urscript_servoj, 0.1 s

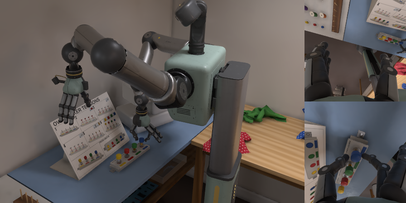R joints 94 22 -127 124 -57 -16 -7, 351 -111 72, 0 0 -100, -98 -22 0, 31, tips 0 -25 145, 23 101 130, 0 24 146, -23 102 130. L joints 162 53 -142 122 -82 37 -127, 410 340 428, 0 0 -100, 0 -100 0, 126, tips 0 76 145, 23 -74 147, 0 -74 147, -23 -74 147. Torso joints 815. Base. Camera -327 1329 1047, 36 -83 -43, -92 -40 2
servoj([1.6468, 0.3914, -2.2221, 2.1635, -0.9953, -0.2755, -0.1234]) # right
rq_move(191) # right
set_thumb([0.000, -0.025, 0.145]) # right
set_index([0.023, 0.101, 0.130]) # right
set_middle([0.000, 0.024, 0.146]) # right
set_ring([-0.023, 0.102, 0.130]) # right
servoj([2.8298, 0.9300, -2.4742, 2.1298, -1.4377, 0.6494, -2.2225]) # left
rq_move(0) # left
set_thumb([0.000, 0.076, 0.145]) # left
set_index([0.023, -0.074, 0.147]) # left
set_middle([0.000, -0.074, 0.147]) # left
set_ring([-0.023, -0.074, 0.147]) # left
set_torso([0.815])
set_base([0.000, 0.000, 0.0000])

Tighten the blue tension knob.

servoj([1.6415, 0.3868, -2.2260, 2.1545, -0.9898, -0.2746, -0.6427]) # right
rq_move(192) # right
set_index([0.023, 0.102, 0.129]) # right
set_middle([0.000, 0.023, 0.146]) # right
set_ring([-0.023, 0.102, 0.129]) # right
servoj([2.8252, 0.9333, -2.4755, 2.1341, -1.4326, 0.6425, -2.2180]) # left
set_torso([0.818])
